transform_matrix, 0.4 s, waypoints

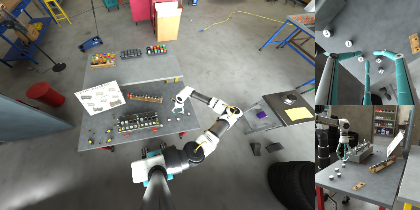R 440 -318 128, 0 0 -100, 31 -95 0, 38, tips 0 -27 199, 25 15 199, -17 10 199. Base. Camera 42 -25 1144, 45 -10 -89, -23 -97 0
matrix: 0.951 0.310 -0.002 0.440 0.311 -0.951 0.004 -0.318 0.000 -0.004 -1.000 0.128; gripper: 0.038; thumb: 0.000 -0.027 0.199; index: 0.025 0.015 0.199; middle: -0.017 0.010 0.199
base: 0.000 0.000 0.000

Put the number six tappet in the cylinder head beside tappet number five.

matrix: 0.994 0.113 0.001 0.443 0.113 -0.994 -0.003 -0.417 0.000 0.003 -1.000 0.069; gripper: 0.037; index: 0.024 0.015 0.200; middle: -0.018 0.010 0.199
